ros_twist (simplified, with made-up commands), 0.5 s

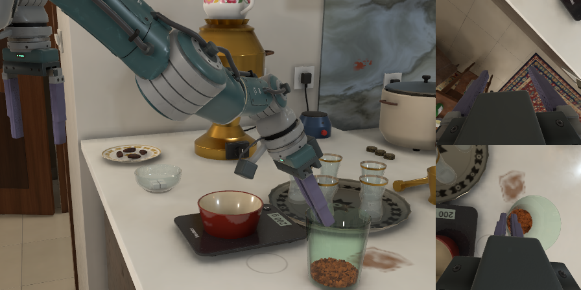R 403 -443 90, 27 -39 -88, -70 -70 10, 8. L 242 -1 219, 0 0 -100, 0 -100 0, 80. Camera -350 -593 419, 88 40 -27, 41 -91 1

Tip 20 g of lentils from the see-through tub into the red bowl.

right_twist: {linear: {x: 0.000, y: 0.001, z: 0.016}, angular: {x: 0.00, y: 0.00, z: 0.00}}
right_gripper: {position: 0.000}
left_twist: {linear: {x: 0.000, y: 0.000, z: 0.000}, angular: {x: 0.00, y: 0.00, z: 0.00}}
left_gripper: {position: 0.080}
